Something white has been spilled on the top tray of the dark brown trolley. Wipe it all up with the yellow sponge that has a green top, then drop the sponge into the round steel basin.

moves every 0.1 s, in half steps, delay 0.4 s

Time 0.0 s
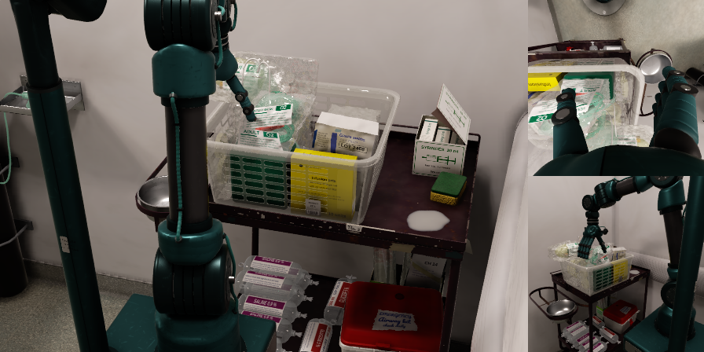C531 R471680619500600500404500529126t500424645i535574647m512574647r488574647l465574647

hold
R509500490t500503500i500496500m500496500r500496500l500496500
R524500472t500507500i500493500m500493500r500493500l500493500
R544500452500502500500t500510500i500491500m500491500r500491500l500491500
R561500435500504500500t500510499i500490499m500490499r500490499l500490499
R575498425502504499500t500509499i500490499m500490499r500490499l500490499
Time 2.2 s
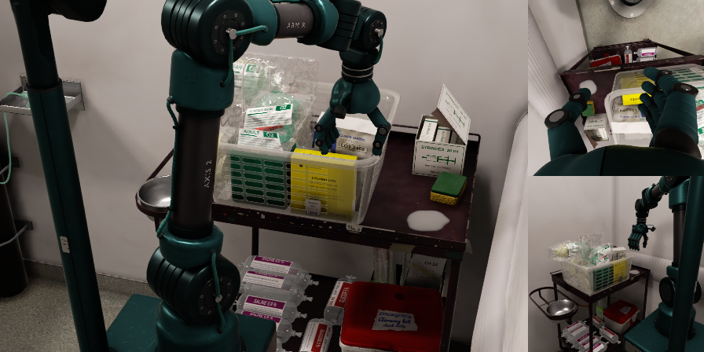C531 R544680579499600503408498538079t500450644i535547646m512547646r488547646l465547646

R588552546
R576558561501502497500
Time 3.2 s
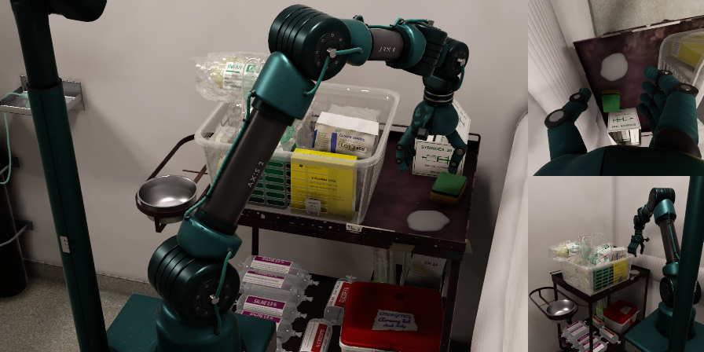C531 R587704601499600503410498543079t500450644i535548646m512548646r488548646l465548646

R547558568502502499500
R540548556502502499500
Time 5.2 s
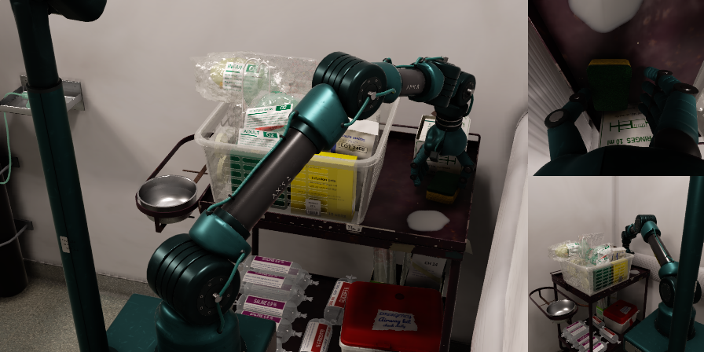C531 R601733633501600507410498544079t500450644i535548646m512548646r488548646l465548646

hold
hold
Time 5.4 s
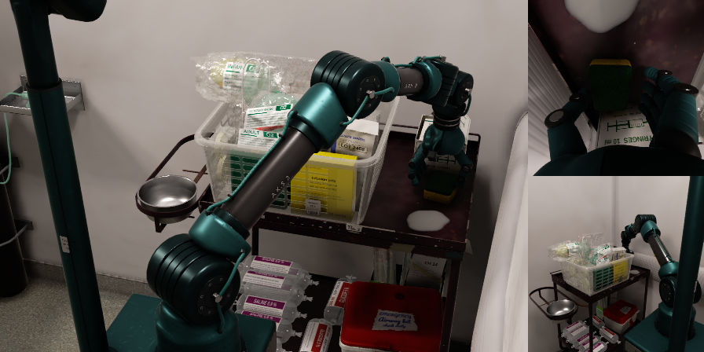C531 R601733633501600507410498544079t500450644i535548646m512548646r488548646l465548646

R503500501499502503500
R503500501498504507500
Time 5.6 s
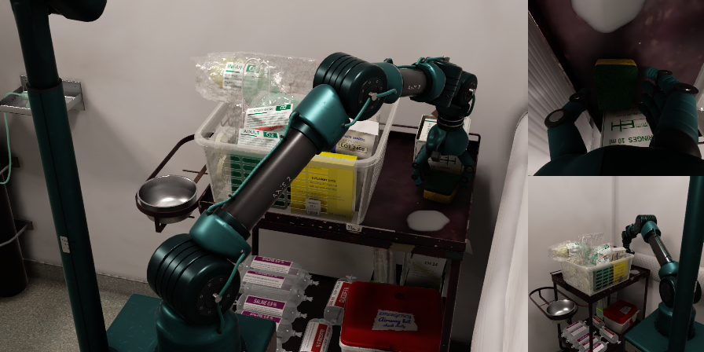C531 R602733632501600507410498544079t500450644i535548646m512548646r488548646l465548646

R503502501497504510500
R503502501497504510500
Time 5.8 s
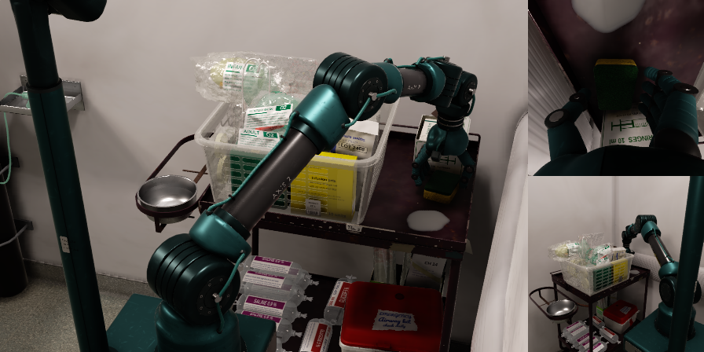C531 R602733632501600507410498544079t500450644i535548646m512548646r488548646l465548646

R502508499497504510500
R502514499496504508500
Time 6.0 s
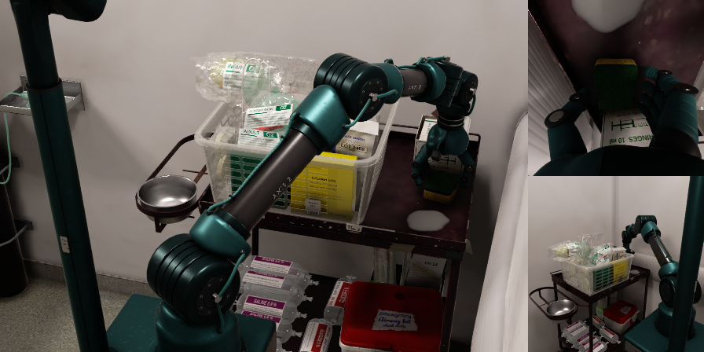C531 R602733632500600507411497545079t500450644i535548646m512548646r488548646l465548646

R502522499
R501524502
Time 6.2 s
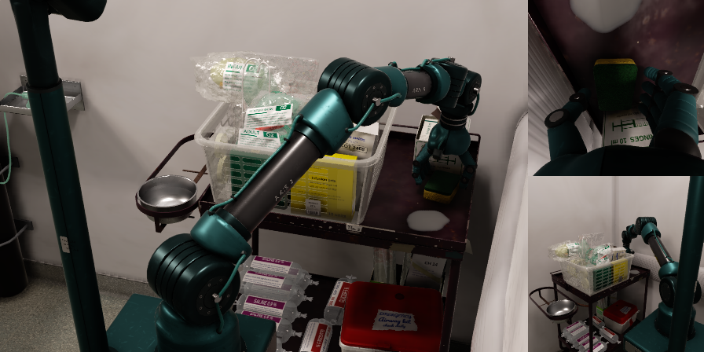C531 R602733633497600506411494546079t500450644i535548646m512548646r488548646l465548646

R500516500
hold
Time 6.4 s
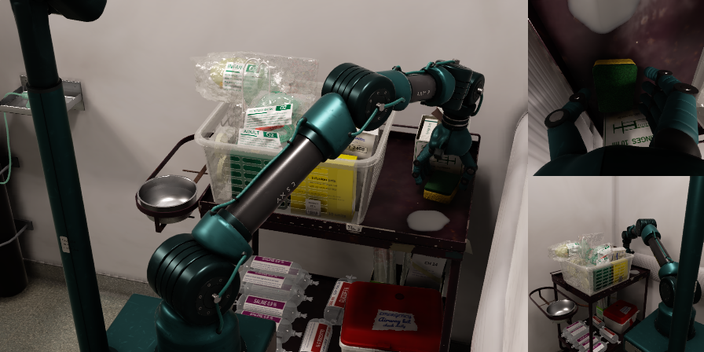C531 R602733632494600505412492547079t500450644i535548646m512548646r488548646l465548646

hold
hold
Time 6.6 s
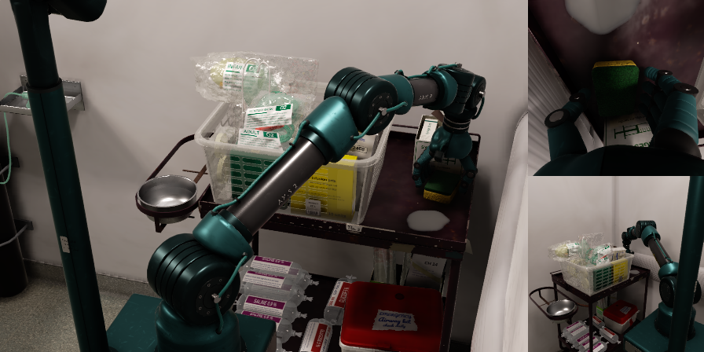C531 R603736633492600504413492548079t500450644i535548646m512548646r488548646l465548646

Rt500504500i500496500m500496500r500496500l500496500
Rt500508500i500493500m500493500r500493500l500493500
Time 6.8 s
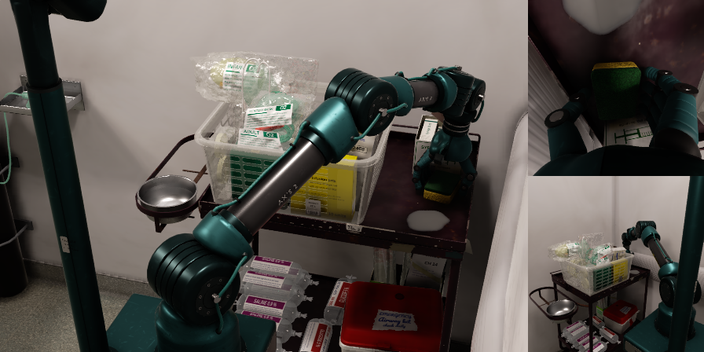C531 R603737633492600504413492548079t500450644i535548646m512548646r488548646l465548646

Rt500511500i500490500m500490500r500490500l500490500
Rt500510500i500489500m500489500r500489500l500489500
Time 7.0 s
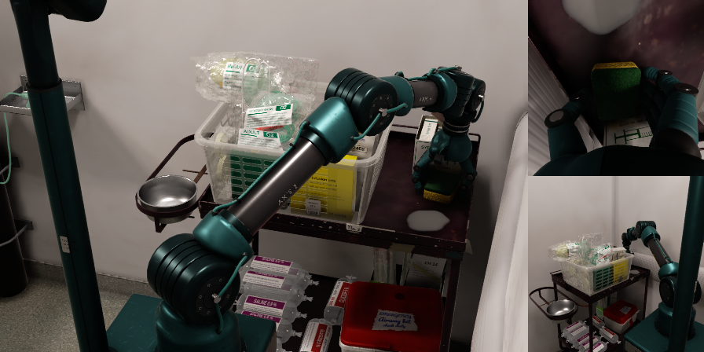C531 R603737633492600504413492548079t500450644i535548646m512548646r488548646l465548646

Rt500509500i500488500m500488500r500488500l500488500
Rt500510500i500495500m500495500r500495500l500495500
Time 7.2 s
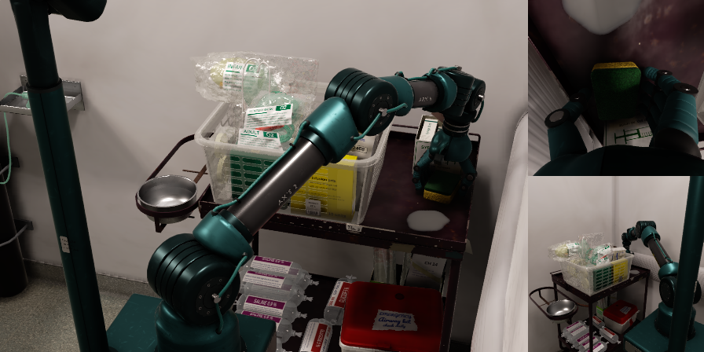C531 R603737633492600504413492548076t500452644i535546646m512546646r488546646l465546646

Rt500510500i500495500m500495500r500495500l500495500
Rt500502500i500499500m500499500r500499500l500499500
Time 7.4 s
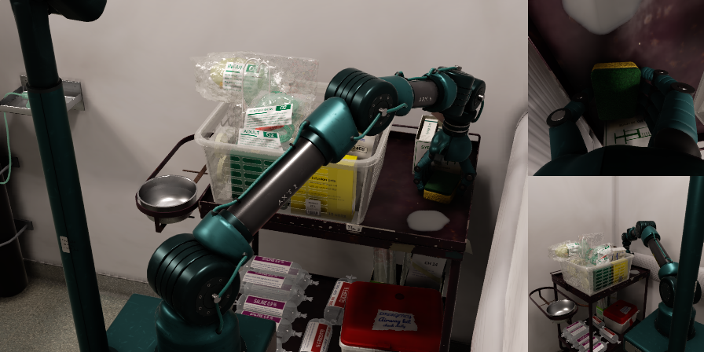C531 R603737633493600504413492548062t500458644i535538647m512538647r488538647l465538647

Rt500506499i500496500m500496500r500496500l500496500
Rt500512498i500494499m500494499r500494499l500494499
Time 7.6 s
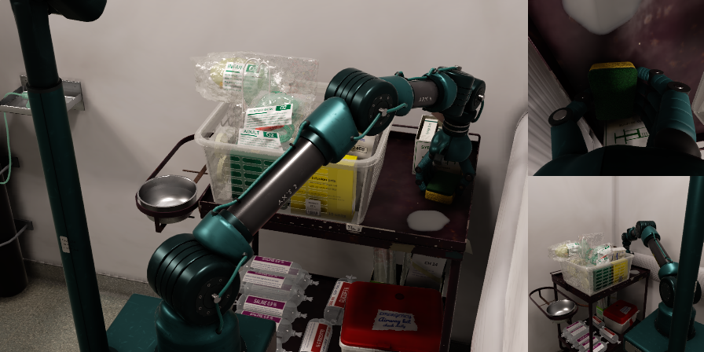C531 R603737633493600504413492548057t500459644i535534647m512534647r488534647l465534647

R498502494500496500500t500514497i500493499m500493499r500493499l500493499
R497504486500490500500t500514497i500494499m500493499r500493499l500493499
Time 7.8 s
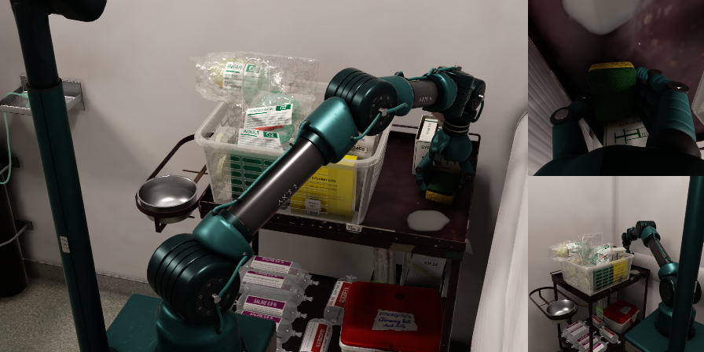C531 R603737633493600504413492548053t500462645i535533647m512533647r488534647l465533647

R498502477500484500500t500513497i500494499m500493499r500493499l500494499
R497504474500482500500i500494499m500493499l500494499
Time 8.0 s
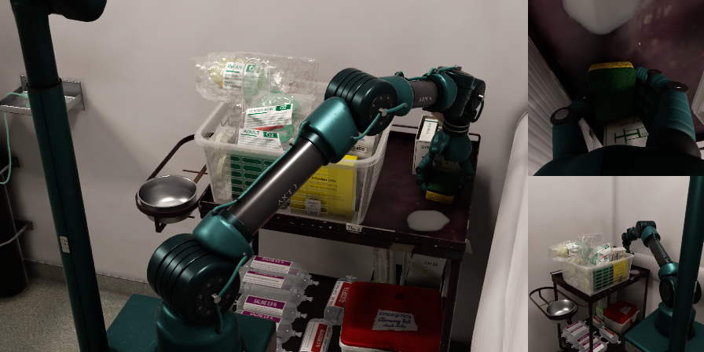C531 R603737633493600504413492548051t500463645i535532647m512532647r488532647l465532647

R496504472500482500500t500511498i500494499r500494499l500494499
R494504468500482500500t500509498
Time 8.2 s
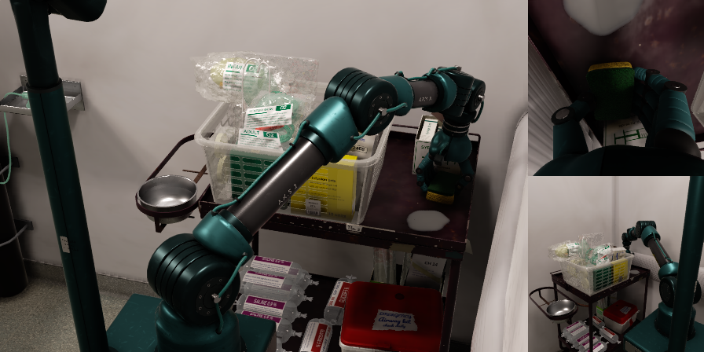C531 R602738631492600504411492545045t500467644i535529646m512530646r488530646l465530646

R492504460500484500500t500507499i500496500l500496500
R489504453500490500500t500505500i500497500m500496500r500497500l500497500
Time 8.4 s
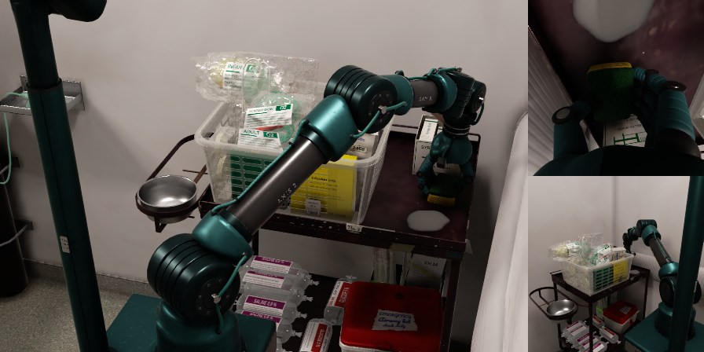C531 R602738629492600503409491541042t500468643i535528646m512529646r488529646l465528646

R485502448t500503500i500498500m500497500l500498500
R482502447t500502500m500498500r500498500
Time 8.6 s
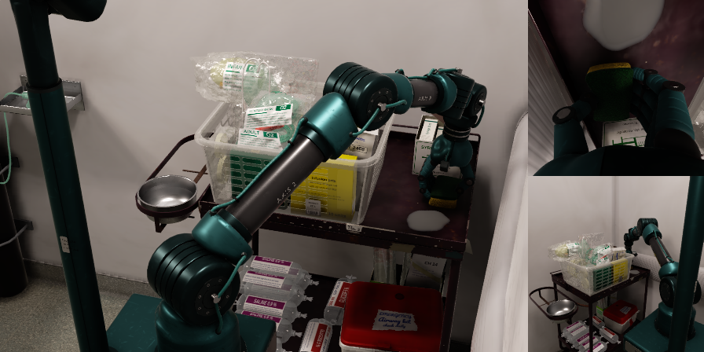C531 R602738627492600503407491535040t500469643i535527646m512527646r488527646l465527646

R482502447t500502500l500499500
R484502446t500502500i500499500m500498500r500498500
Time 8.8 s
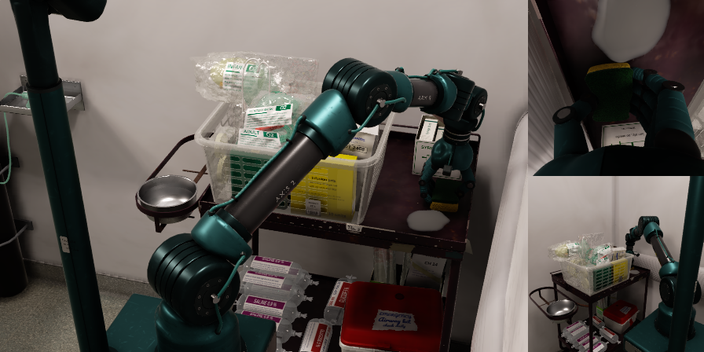C531 R601738622492600503405491530040t500469643i535526646m512527646r488527646l465526646

R484502446
R482502447t500506499i500498500l500498500
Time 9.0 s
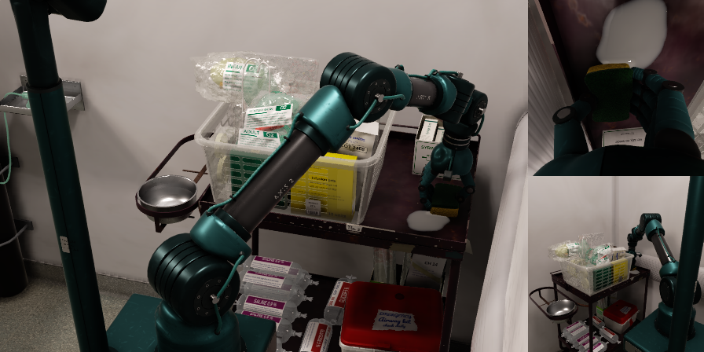C531 R599738617492600503405491529042t500467644i535527646m512527647r488527646l465527646

R477504451t500508499i500497500m500496500r500497500l500497500
R471502455t500509498m500496499r500496499
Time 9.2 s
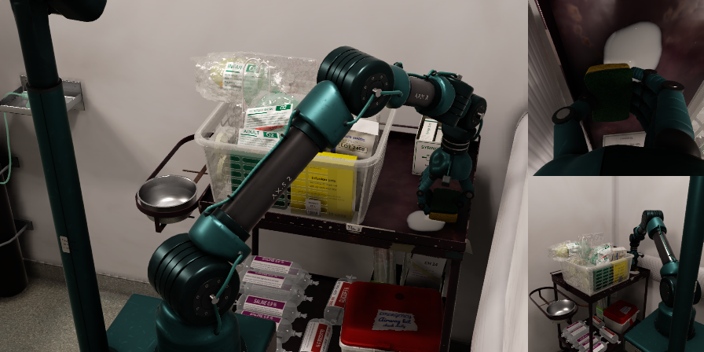C531 R598738611492600503405491529043t500466644i535527646m512527647r488527646l465527646

R462502472l500496499
R453502494t500508499l500497499
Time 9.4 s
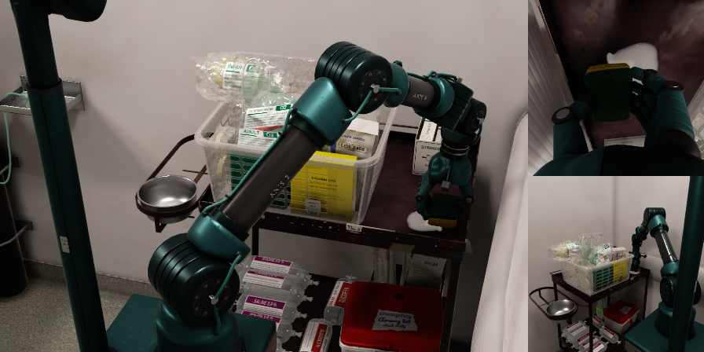C531 R596738606492600503405491529045t500465645i535527647m512528647r488528647l465527647

R449502512t500507499
R449502523t500506500m500498500r500498500
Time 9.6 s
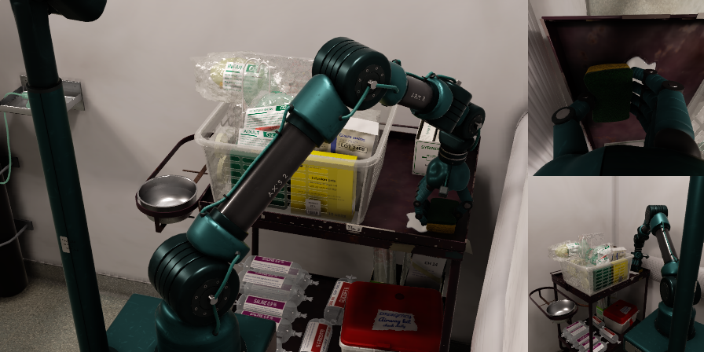C531 R594738601492600503405491529044t500465644i535527647m512527647r488528647l465527647

R461502532t500505500l500499500
R483502545i500499500m500499500
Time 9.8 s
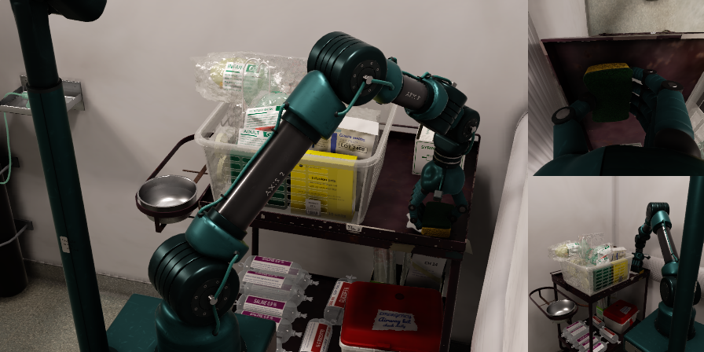C531 R588738599492600503405492529043t500466644i535526647m512526646r488527646l465526646

R505502549r500498500
R521504550
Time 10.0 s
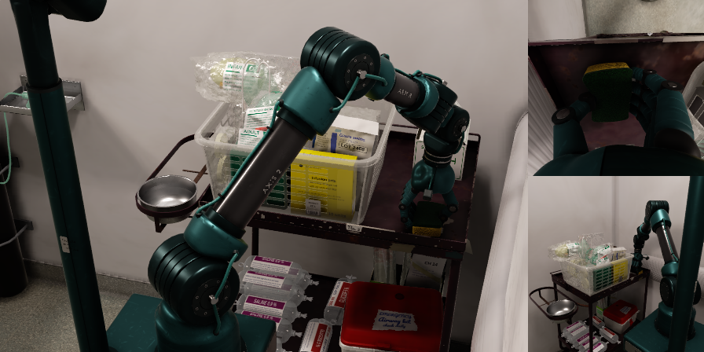C531 R583738600492600503405492529043t500465644i535526647m512526646r488527646l465526646

R533500532t500507499
R545496511i500497499m500497499
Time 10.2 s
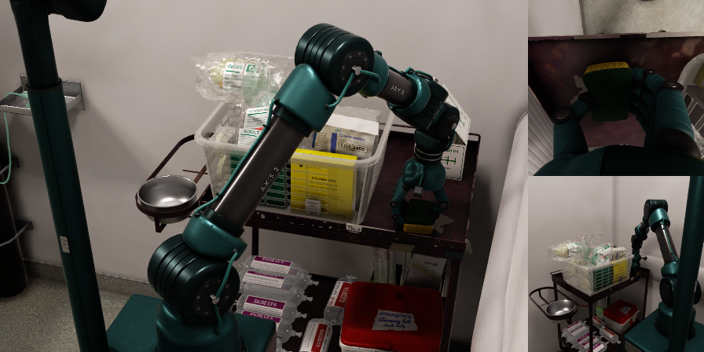C531 R581738603492600502405492529044t500465645i535526647m512527647r488527647l465526646

R542476493
R523444487
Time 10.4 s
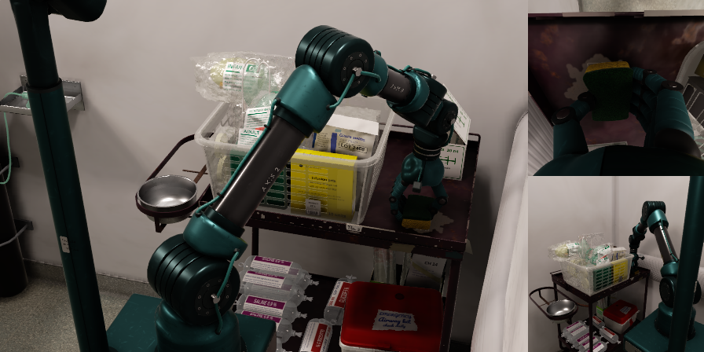C531 R583738609492600502405492529045t500464645i535527647m512527647r488527647l465527647

R504410488502500495500t500508499
R499394492507500489500l500497500
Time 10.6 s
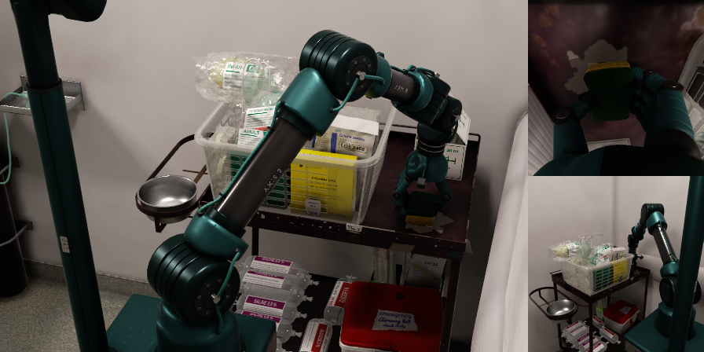C531 R585738611492600502405491529045t500465645i535527647m512528647r488528647l465527647

R495386493510500486500
R496384495510500486500
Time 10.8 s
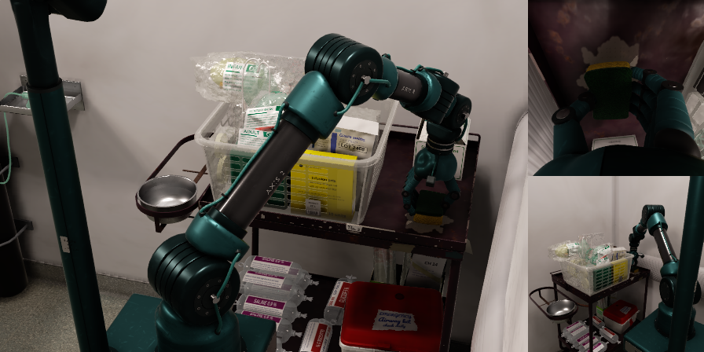C531 R589735610492600502405491529045t500465645i535526647m512527647r488527647l465527647

R495388498509500484500t500507499
R495394498509500484500t500506499i500498500l500498499
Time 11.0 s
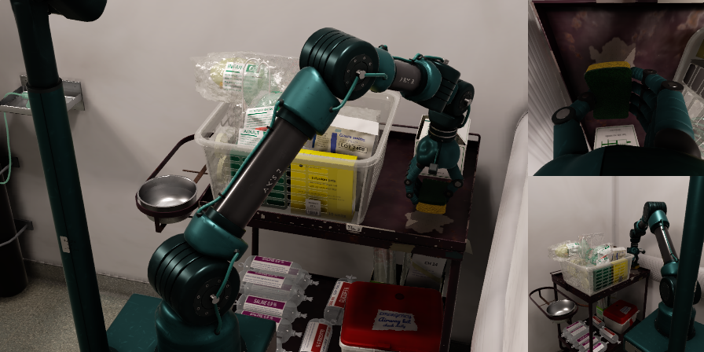C531 R589725608494600504405493529044t500465645i535526647m512527647r488527647l465527647

R495410498510500486500t500505499m500498500
R497434499507500491500i500499500
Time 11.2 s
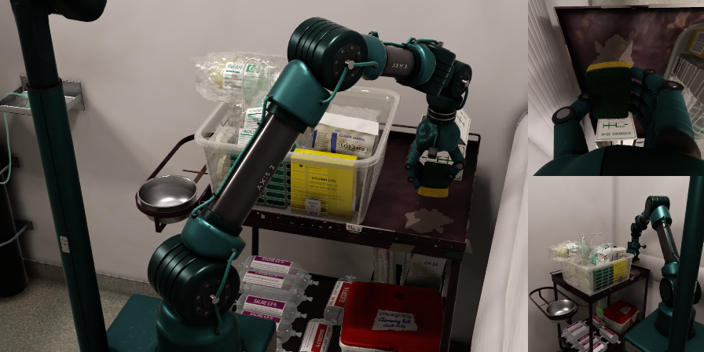C531 R589710608500600508404498529044t500465645i535526647m512527647r488527647l465527647

R498462501
R498482501501500497500t500506499i500498499
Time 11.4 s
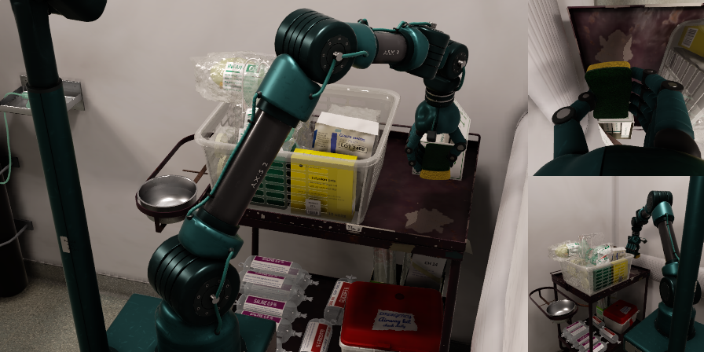C531 R589702608505599511404502529044t500465645i535526647m512527647r488527647l465527647

Rt500507498i500497499m500497499
Rm500496499
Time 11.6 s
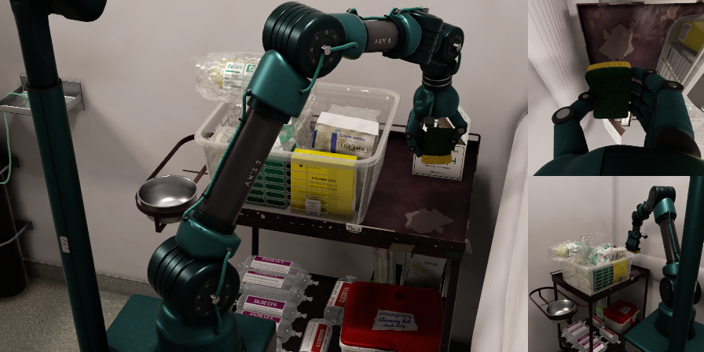C531 R589693607509599514404505529044t500465645i535527647m512528647r488527647l465527647

Rt500508498r500497499l500497499
R497500499t500508499
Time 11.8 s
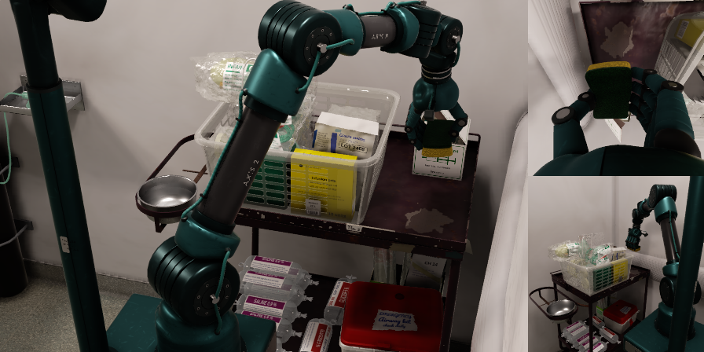C531 R588690608510598515404506529045t500465645i535527647m512528647r488528647l465527647

R482498487
R464492473
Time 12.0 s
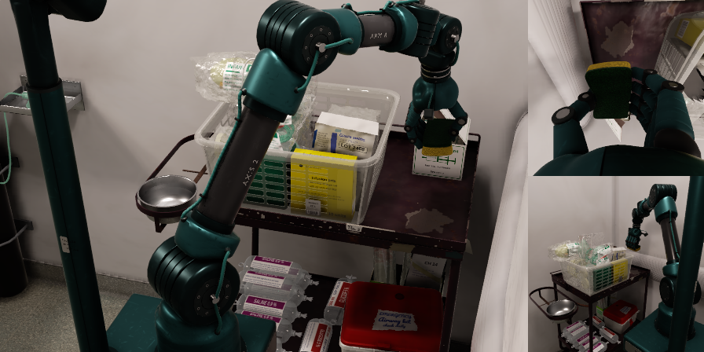C531 R588689608511598515405506529045t500465644i535527647m512528647r488528647l465527647

R440486454
R424484445
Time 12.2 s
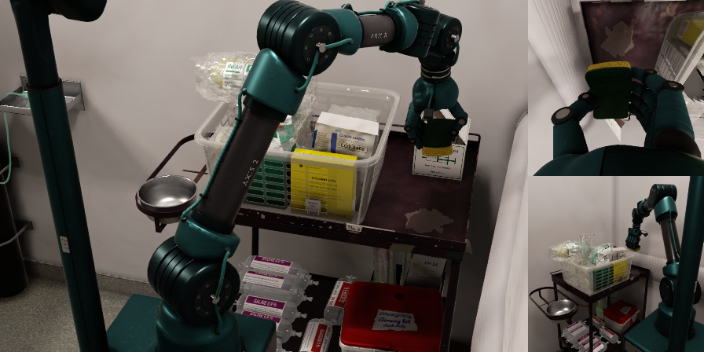C531 R588690608511598515405506529044t500465644i535527647m512527647r488527647l465527646

R412482441t500507499l500498500
R404482444t500506499
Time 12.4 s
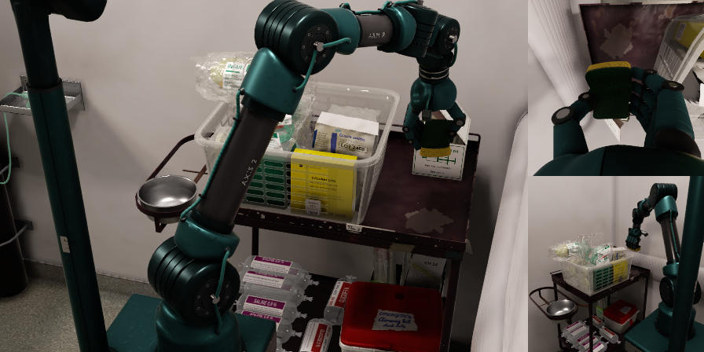C531 R586689606511598515405506529043t500466644i535527647m512527647r488527646l465527646

R399482452
R396486462499500503500m500497500
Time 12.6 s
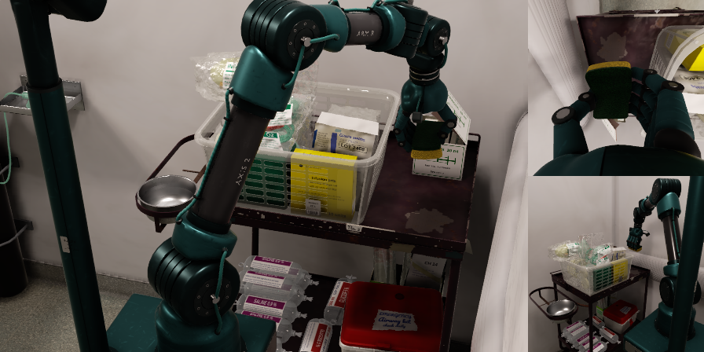C531 R577687599511598515405506529043t500466644i535527647m512527647r488527646l465527646

R392488474
R388490486
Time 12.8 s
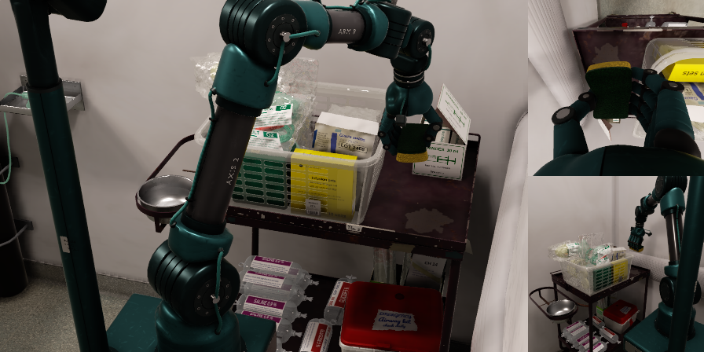C531 R570686595511598515405506529043t500466644i535527647m512527647r488527646l465527646

R387492499499500503500r500498500
R386494510500500504500t500505500i500498500
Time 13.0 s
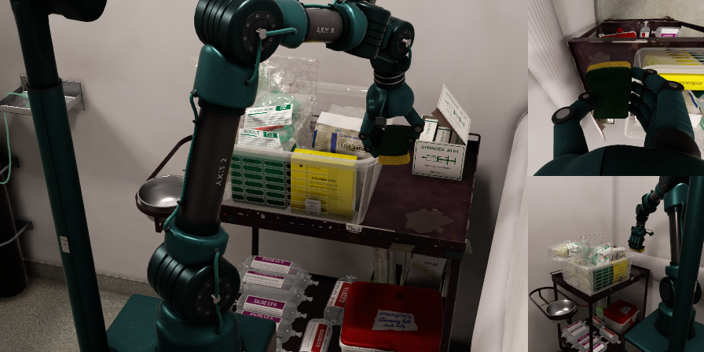C531 R560684590511598515405507529043t500466644i535527647m512527647r488527646l465527647

R388496520498500505500
R389498528
